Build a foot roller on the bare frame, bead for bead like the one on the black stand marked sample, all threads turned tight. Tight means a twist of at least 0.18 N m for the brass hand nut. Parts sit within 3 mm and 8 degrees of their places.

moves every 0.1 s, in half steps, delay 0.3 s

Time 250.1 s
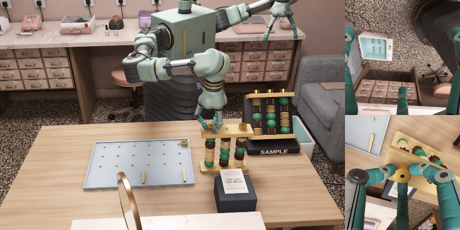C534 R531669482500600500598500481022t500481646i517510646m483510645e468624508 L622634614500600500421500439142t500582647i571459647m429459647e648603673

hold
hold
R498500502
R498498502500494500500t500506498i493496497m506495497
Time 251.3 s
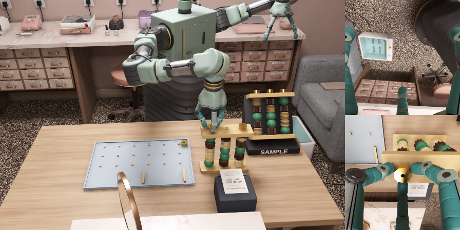C534 R531668482500600500592500460030t500477646i520512646m480512645e468625508 L622634614500600500421500439142t500582647i571459647m429459647e648603673

R500498502500372500500
R500496502500372500500
R498496502500372500500m499500500
R498496502500372500500
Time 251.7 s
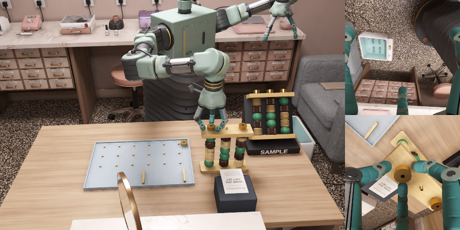C534 R531668482500600500591500541039t500472646i524514646m477514646e467621509 L622634614500600500421500439142t500582647i571459647m429459647e648603673

R498498502500372500500
R500498502500370500500
R500498502500370500500
R500498502500372500500
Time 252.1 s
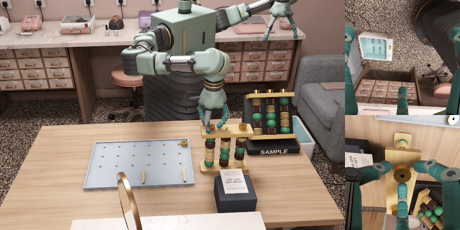C534 R531668482499600500530500595040t500472646i524514646m476514646e467617509 L622634614500600500421500439142t500582647i571459647m429459647e648603673

R498496502500372498500
R498496502500372500500
R498496502500372500500
R499498504500372500500
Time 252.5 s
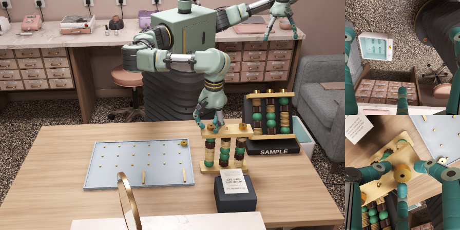C534 R531668482499600500448500586040t500472646i524514646m476514646e467614510 L622634614500600500421500439142t500582647i571459647m429459647e648603673

R498498502500372500500
R498498502500372500500
R498498502500372500500
R498496502500372500500
